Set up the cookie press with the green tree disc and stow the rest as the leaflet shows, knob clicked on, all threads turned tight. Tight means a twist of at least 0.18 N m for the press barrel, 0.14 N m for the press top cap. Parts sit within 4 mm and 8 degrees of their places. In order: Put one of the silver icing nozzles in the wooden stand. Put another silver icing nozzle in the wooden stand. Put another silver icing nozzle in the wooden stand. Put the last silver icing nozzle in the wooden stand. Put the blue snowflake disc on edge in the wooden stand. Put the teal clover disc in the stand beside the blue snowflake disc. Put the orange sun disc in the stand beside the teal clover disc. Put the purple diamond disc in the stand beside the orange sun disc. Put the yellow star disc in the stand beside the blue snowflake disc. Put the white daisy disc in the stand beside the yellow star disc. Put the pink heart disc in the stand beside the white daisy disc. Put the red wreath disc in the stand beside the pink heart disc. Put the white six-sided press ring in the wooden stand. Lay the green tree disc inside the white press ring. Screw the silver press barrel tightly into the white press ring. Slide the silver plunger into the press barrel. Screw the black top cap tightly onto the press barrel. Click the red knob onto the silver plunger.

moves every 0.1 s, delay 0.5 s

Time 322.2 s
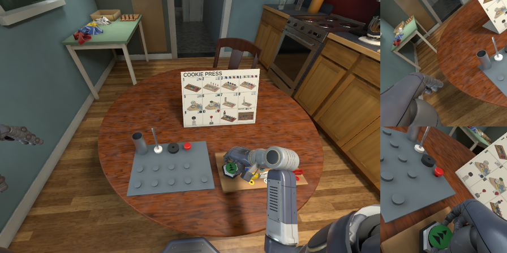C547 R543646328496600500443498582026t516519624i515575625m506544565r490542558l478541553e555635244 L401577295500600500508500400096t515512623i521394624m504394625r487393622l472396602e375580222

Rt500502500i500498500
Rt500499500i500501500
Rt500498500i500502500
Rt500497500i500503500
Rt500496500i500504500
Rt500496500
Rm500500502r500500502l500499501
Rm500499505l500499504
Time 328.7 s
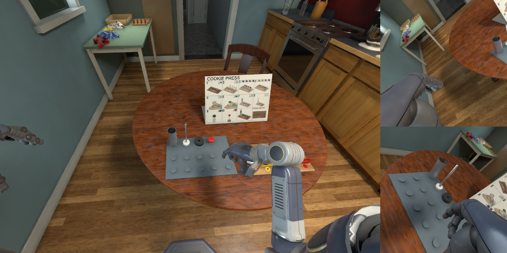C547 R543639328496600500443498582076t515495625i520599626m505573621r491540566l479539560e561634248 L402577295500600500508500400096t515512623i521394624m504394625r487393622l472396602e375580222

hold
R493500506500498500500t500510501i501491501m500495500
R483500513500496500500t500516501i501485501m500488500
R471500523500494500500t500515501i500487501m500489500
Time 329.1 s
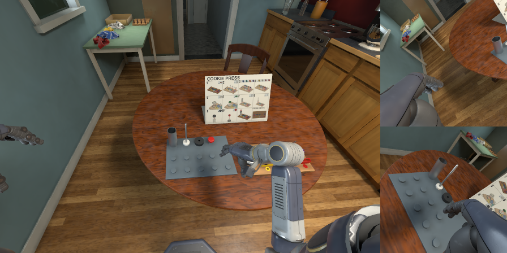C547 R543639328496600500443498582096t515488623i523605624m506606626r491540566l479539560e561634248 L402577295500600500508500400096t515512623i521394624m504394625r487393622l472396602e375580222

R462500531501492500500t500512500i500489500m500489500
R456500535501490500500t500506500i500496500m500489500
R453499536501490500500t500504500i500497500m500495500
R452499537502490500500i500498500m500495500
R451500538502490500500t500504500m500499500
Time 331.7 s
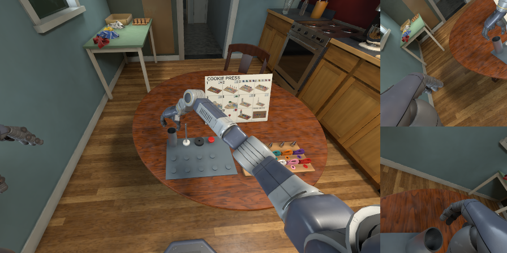C547 R476640382498600501410498543060t515509624i524584626m506584626r490540566l479539560e547597311 L402577295500600500508500400096t515512623i521394624m504394625r487393622l472396602e376580221

R501515499
R501509499
R501505499
hold
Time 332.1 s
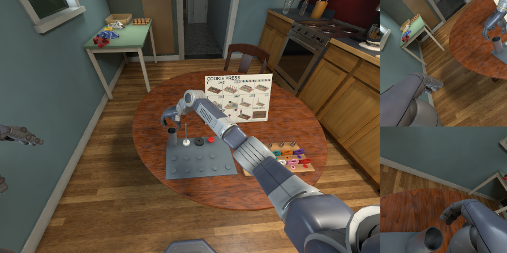C547 R476645382498600501410498543060t515509624i524584626m506584626r490540566l479539560e546599310 L402577295500600500508500400096t515512623i521394624m504394625r487393622l472396602e376580221

R501500499
hold
hold
Rt500504500i500497500m500496500
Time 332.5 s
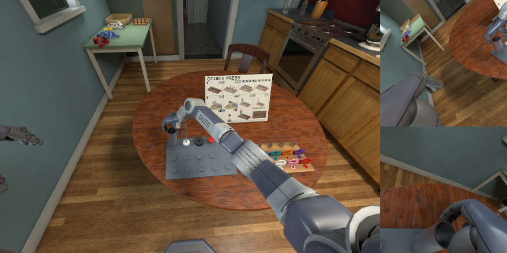C547 R476651382498600501410498543060t515509624i524584626m506584626r490540566l479539560e545600309 L402577295500600500508500400096t515512623i521394624m504394625r487393622l472396602e376580221

Rt500512500i500489500m500488500
Rt500512500i500488500m500488500
Rt500511500i500488500m500487500
Rt500503499i500498499m500498499
Rt501515497i499494498m500494497r500500498l500500498
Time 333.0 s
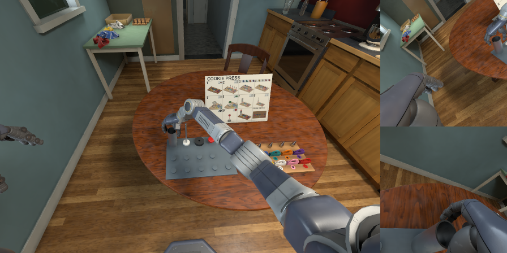C547 R476652382498600501410498543058t515510624i524583626m506584626r490540566l479539560e545600309 L402577295500600500508500400096t515512623i521394624m504394625r487393622l472396602e376580221

Rt502527493i498490497m500490495r500500497l500500497
Rt503529492i498487497m500487495l501500497
R501496499t503529492i498485497m500485496r500500497l501501497e502496503
R501487499r500500497
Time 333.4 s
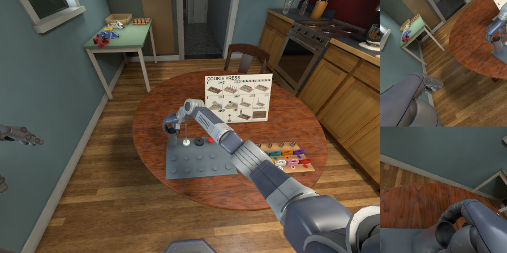C547 R476652382498600501410498543042t515516625i524573626m506574626r490540566l479539560e545600309 L402577295500600500508500400096t515512623i521394624m504394625r487393622l472396602e376580221

R501475499l500500498
R501459498t502528492m500485495r499500497l500500498
R501445499
R501436499r500501497l500501498
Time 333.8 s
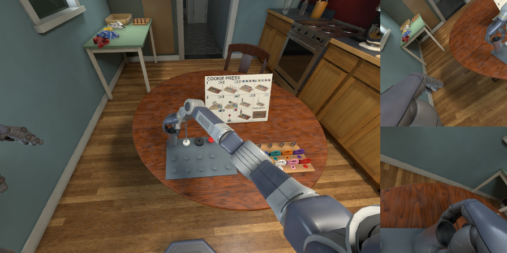C547 R476652382498600501410498543040t515519624i524574625m506574625r491540562l479539556e546600309 L402577295500600500508500400096t515512623i521394624m504394625r487393622l472396602e376580221

R504435498
R519441494501498499500e515479509
R535450488501495499500r499501499l500501499e527486505
R549462484501493499500e535496499
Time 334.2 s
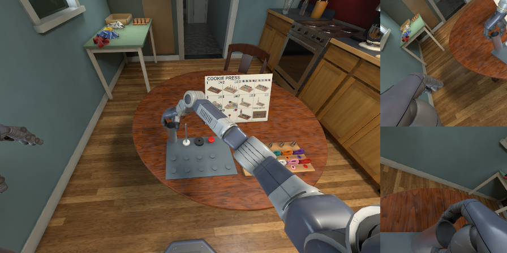C547 R476635382498600501410498543040t515519624i524574625m506574625r490540559l479540553e548595312 L402577295500600500508500400096t515512623i521394624m504394625r487393622l472396602e376580221

R558472482502492500500e538504494
R562481480502491499500r500502499e539507490
R562486479501490499500e537507487
R563490479501490499500e536507485
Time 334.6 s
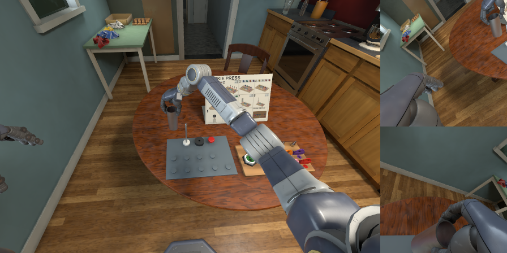C547 R484610380499600502409498540040t515519624i524574625m506574625r490541557l479541552e555588315 L402577295500600500508500400096t515512623i521394624m504394625r487393622l472396602e376580221

R564494480502491499500e535508482
R564497480502491500500e533508480
R564500479502490500500
R564503479502490500500
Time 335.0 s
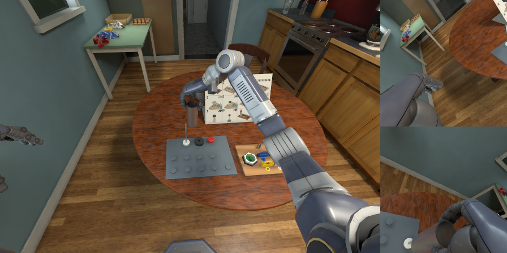C547 R509600372500600506404498528040t515519624i524574625m506574625r490543556l478541551e572590311 L402577295500600500508500400096t515512623i521394624m504394625r487393622l472396602e375580221

R564506480501491500500e535499474
R563510480502491500500e544489468
R562515480502491500500e542487465
R558523481502491500500e533492466
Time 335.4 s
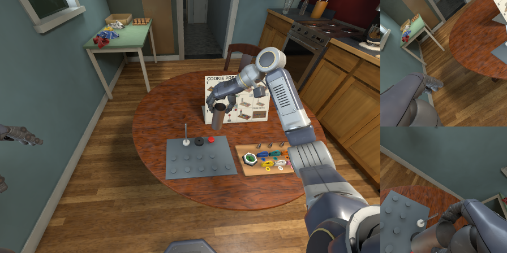C547 R536598363499599510401498515040t515519624i524574625m506574625r490543556l478541551e587594302 L402577295500600500508500400096t515512623i521394624m504394625r487393622l472396602e375580221

R551533484502492500500e520502471
R532547490e505516478
R513558495500498500500e494524484
R503558498e490524488
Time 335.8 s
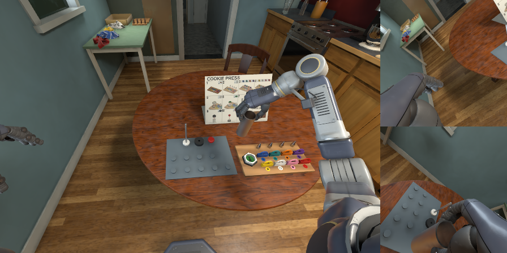C547 R563603355498599513400498501040t515519624i524574625m506574625r490543556l478541551e603592288 L402577295500600500508500400096t515512623i521394624m504394625r487393622l472396602e375580221

R500551499e490520491
R499537499
R500523498
R500511499
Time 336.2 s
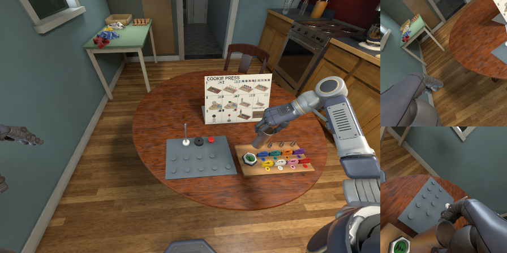C547 R578623351496599515400497493040t515519624i524574625m506574625r490543556l478541551e607598277 L401577295500600500508500400096t515512623i521394624m504394625r487393622l472396602e375580222

hold
hold
hold
hold
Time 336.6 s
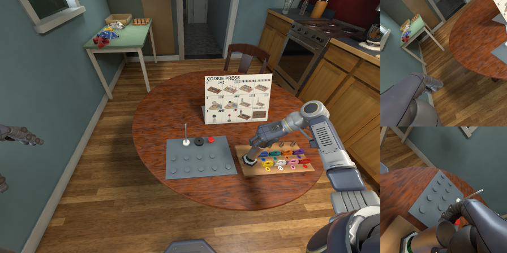C547 R578641350497599515400498493040t515519624i524574625m506574625r490543556l478541551e604605274 L402577295500600500508500400096t515512623i521394624m504394625r487393622l472396602e375580221

hold
R499498499
hold
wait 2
R500502499
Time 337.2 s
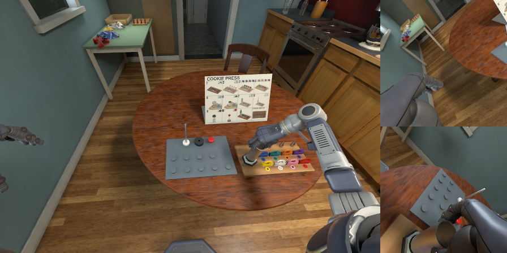C547 R578641350497599515400498493040t515519624i524574625m506574625r490543556l478541551e603605274 L402577295500600500508500400096t515512623i521394624m504394625r487393622l472396602e375580221

R500505499501500500500
R500506499
R500504498
R500502497
R501500497
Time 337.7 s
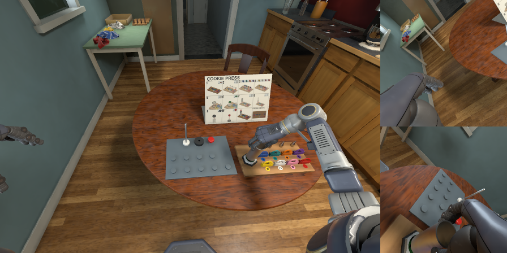C547 R578642350497599515400498493040t515519624i524574625m506574625r490543556l478541551e603605274 L402577295500600500508500400096t515512623i521394624m504394625r487393622l472396602e375580221

R501501497
R500502498
R499501501498500499500
R499501504496500499500
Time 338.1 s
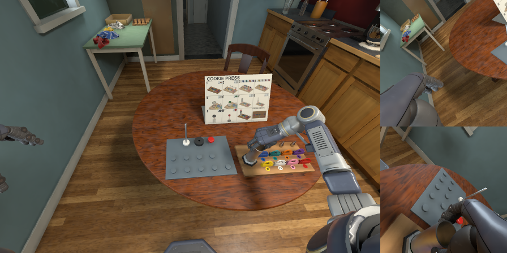C547 R578644350497599516400498493040t515519624i524574625m506574625r490543556l478541551e603606273 L401577295500600500508500400096t515512623i521394624m504394625r487393622l472396602e375580221

R500501508492500499500t501528492i499485497
R500500511489500499500
R499500509492500500500
R499501504496500500500
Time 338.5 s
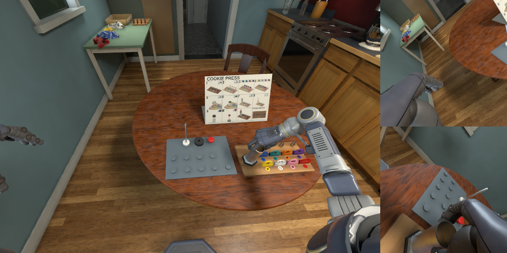C547 R578645350497599514400498493040t515519624i524574625m506574625r490543556l478541551e602606274 L401577295500600500508500400096t515512623i521394624m504394625r487393622l472396602e375580221

hold
hold
hold
hold
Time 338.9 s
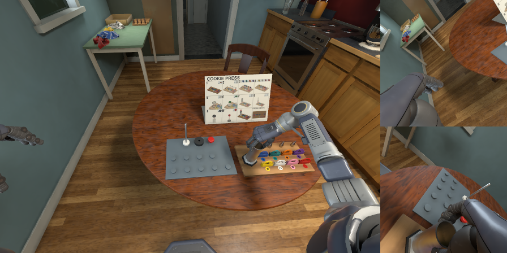C547 R578646353498600502400498493040t514519624i525573625m506574625r490543556l478541551e601601283 L402577295500600500508500400096t515512623i521394624m504394625r487393622l472396602e375580221

hold
Rt504529492
R500499499500513500500t504533490i497484496m499483494
R500499499500535500500t504534490i497483496e505521467
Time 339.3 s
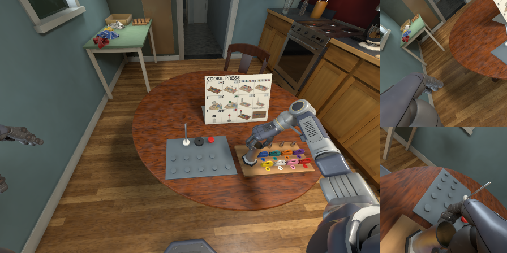C547 R578646354498600501400498493040t514519624i525573625m506574625r490543556l478541551e601600284 L401577295500600500508500400096t515512623i521394624m504394625r487393622l472396602e375580221

R500499498501550500500t504534489m500482494
R500499498501554500500
R500499499500555500500
R499500499500555500500
R499500499500555500500
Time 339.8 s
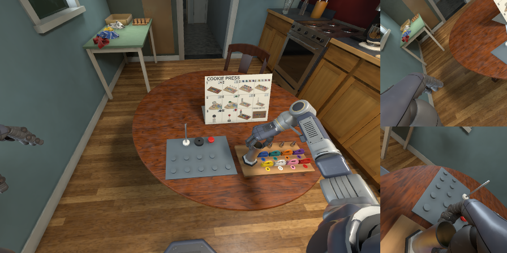C547 R578646354499600500400499508039t514519624i524573625m506574625r490543556l478541551e602605277 L402577295500600500508500400096t515512623i521394624m504394625r487393622l472396602e375580221

R499499499500555500500e471521486
R499499499500555500500
R499500499500555499500
R500500499499556499500e483505520
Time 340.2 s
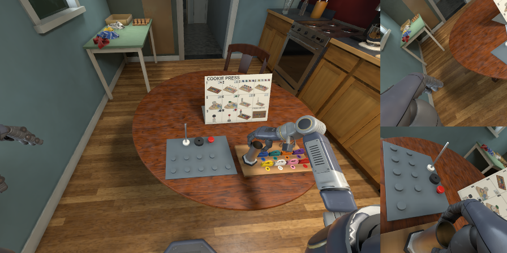C547 R578646354500600502438499578039t514519624i524573625m507574625r490543556l478541551e595619260 L401577295500600500508500400096t515512623i521394624m504394625r487393622l472396602e375580222

R500500500499556500500
R500500500499555499500t505534489m499482494
R500500499499555499500e493487547
R500500499499546499500
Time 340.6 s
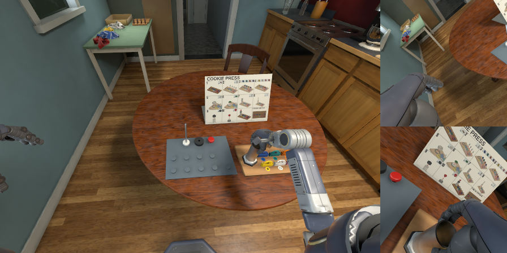C547 R578646354500600502516498599039t514519624i524573625m507574625r490543556l478541551e582627257 L402577295500600500508500400096t515512623i521394624m504394625r487393622l472396602e375580222

R499499499499529499500
R499499499499517500500
R500499499499513500500
R500499499499512500500
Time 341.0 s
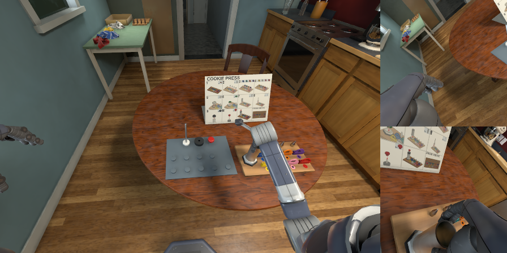C547 R578646354501600501584498555039t515519624i524573625m506574625r490543556l478541551e578625272 L402577295500600500508500400096t515512623i521394624m504394625r487393622l472396602e375580221

R500499499500512500500
R500498501500512501500e482500509
R501498500500513501500e465506507
R500500498500513500500e460507506
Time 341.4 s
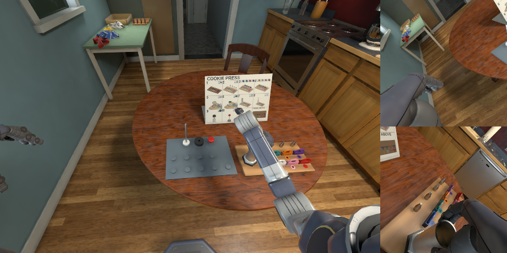C547 R578646354502600500599498515039t515519624i524574625m506574625r490543556l478541551e575622281 L402577295500600500508500400096t515512623i521394624m504394625r487393622l472396602e375580221

R500500498500515499500e459502508
R501499499500519500500e458496512
R501500499500520500500e460491515
R501500499500520500500e465488516
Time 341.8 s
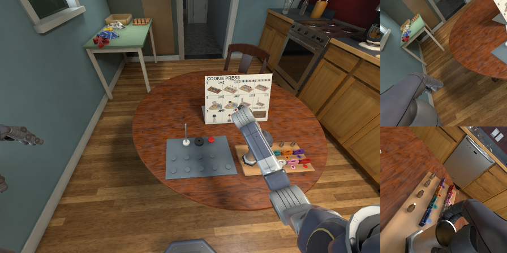C547 R578646354501600500600499497039t515519624i524574625m506574625r490543556l478541551e567622285 L402577295500600500508500400096t515512623i521394624m504394625r487393622l472396602e375580221

R501500499500521500500e470484518
R501499499500525500500e472477523
R501499499500533500500e472466529
R501500499500537500500e478457534
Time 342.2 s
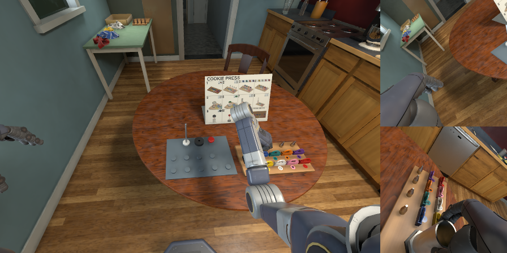C547 R578646354501600499596499471039t515519624i524574625m506574625r490543556l478541551e549621289 L402577295500600500508500400096t515512623i521394624m504394625r487393622l472396602e375580221

R499500499500526500500e488467524
R500499499500511500500
hold
hold
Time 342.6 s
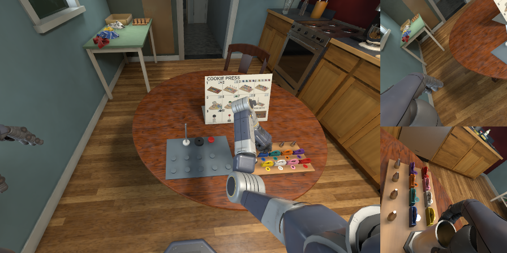C547 R578646354501600499579498439039t515519624i524574625m506574625r490543556l478541551e537611299 L402577295500600500508500400096t515512623i521394624m504394625r487393622l472396602e375580221

hold
hold
hold
R501500499
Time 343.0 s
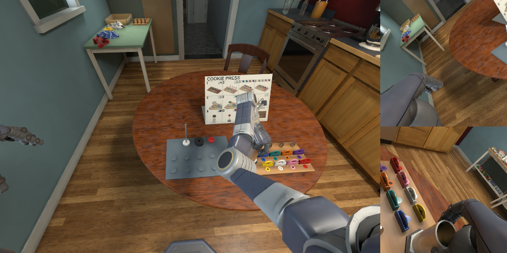C547 R578646354500600498557498418039t515519624i524574625m506573625r490543556l478541551e534603305 L402577295500600500508500400096t515512623i521394624m504394625r487393622l472396602e376580221

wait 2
Rt503531491i498484496m500484495
Rt501514497i499493499m500493498
Rt500499500i500501500m500501500
Rt500498500i500502500m500502500
Rt500498500i500503500m500503500
R501500499t500497500i500503500m500503500
Rt500495500i500506500m500506500r500499502l500499502
Rt500496500i500504500m500504500r500500504l500499503
Rt500499500i499501500m500501500r500499503l501497504
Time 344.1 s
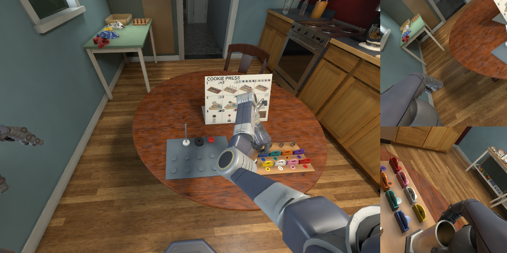C547 R578647354500600498557498418044t515516624i524576626m506576626r490543556l478541551e534603305 L402577295500600500508500400096t515512623i521394624m504394625r487393622l472396602e376580221

Rr500498506l501499505
R501499499500499500500
R501500499500483500500r500500503l500500503e486509489
R501500498501460500500r500500502
R501500498501446499500r500500502l500500502
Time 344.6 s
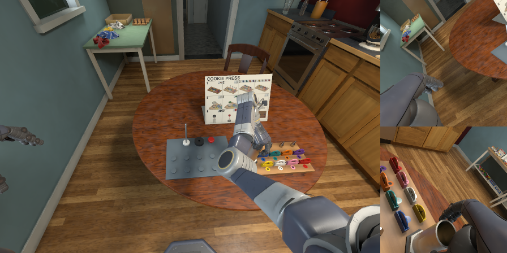C547 R578647354500600498557498418054t515512624i524581626m506581626r490543559l478540554e534603305 L402577295500600500508500400096t515512623i521394624m504394625r487393622l472396602e376580221

R501499498500442499500
R501499499500442499500e502535452
R501500499500443500500
R501500499500443500500e522527458
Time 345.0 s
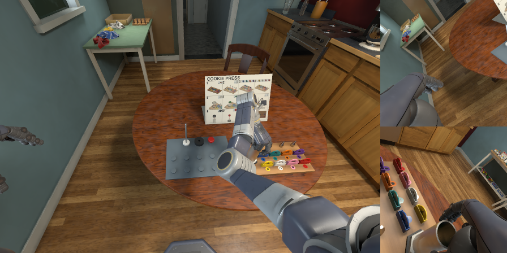C547 R578647354500600499571499430052t515513624i523580626m506580626r490541564l479539558e529608299 L402577295500600500508500400096t515512623i521394624m504394625r487393622l472396602e375580221

R501500499500443500500
R501500499500444500500
R501500499500446501500
R501500499500448501500
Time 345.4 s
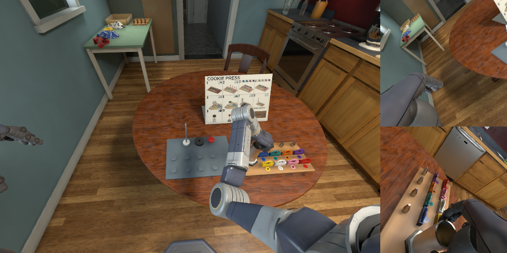C547 R578646354502600500600498509052t515513624i523580626m506580626r490541566l478539560e530624278 L402577295500600500508500400096t515512623i521394624m504394625r487393622l472396602e376580221

R501500499501448501500
R501500500501447501500
R502500500500445501500
R502500500500443501500
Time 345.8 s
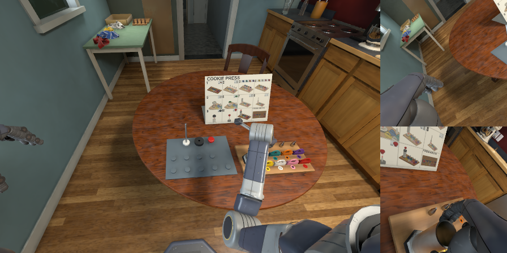C547 R578646354502600501559498581052t515513624i523580626m506580626r490541566l478539560e539631267 L402577295500600500508500400096t515512623i521394624m504394625r487393622l472396602e375580222

R501499499500442501500
R502499499500446501500
R502499499499454501500e525477532
R502498499499460501500
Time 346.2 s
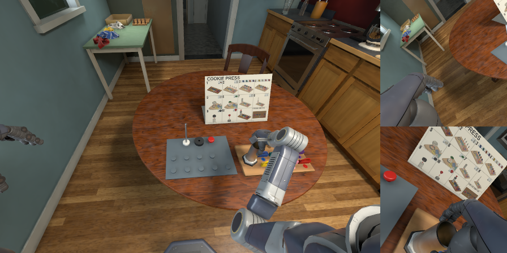C547 R578646354501600502483498599052t515513624i523580626m506580626r490541566l478539560e546629275 L402577295500600500508500400096t515512623i521394624m504394625r487393622l472396602e375580222

R500497499500464501500e528483515
R501498499500471500500e537489503
R501500498500476500500e538490498
R501500498500478501500e534486499
